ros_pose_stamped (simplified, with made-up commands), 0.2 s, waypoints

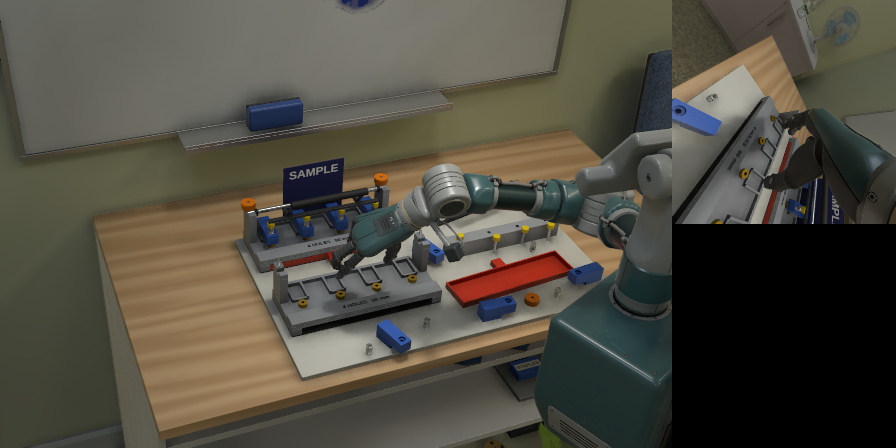R 566 -27 123, 41 -15 -90, 36 93 0, 80, tips 15 1 125, 24 98 126, 6 94 125, -10 40 65, -21 39 59. Camera -320 953 1197, 56 -57 -60, -69 -72 4
pose: {position: {x: 0.5656, y: -0.0270, z: 0.1227}, orientation: {x: 0.177, y: 0.959, z: -0.038, w: 0.219}}
gripper: {position: 0.0801}
thumb: {thumb_x: 0.0152, thumb_y: 0.0013, thumb_z: 0.1253}
index: {index_x: 0.0237, index_y: 0.0985, index_z: 0.1264}
middle: {middle_x: 0.0060, middle_y: 0.0944, middle_z: 0.1254}
ring: {ring_x: -0.0099, ring_y: 0.0403, ring_z: 0.0653}
little: {little_x: -0.0213, little_y: 0.0388, little_z: 0.0591}

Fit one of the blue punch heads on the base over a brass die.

pose: {position: {x: 0.5384, y: -0.0746, z: 0.1168}, orientation: {x: 0.174, y: 0.965, z: -0.033, w: 0.192}}
gripper: {position: 0.0687}
thumb: {thumb_x: 0.0152, thumb_y: 0.0103, thumb_z: 0.1253}
index: {index_x: 0.0237, index_y: 0.0905, index_z: 0.1264}
middle: {middle_x: 0.0060, middle_y: 0.0904, middle_z: 0.1254}
ring: {ring_x: -0.0099, ring_y: 0.0403, ring_z: 0.0623}
little: {little_x: -0.0214, little_y: 0.0399, little_z: 0.0571}
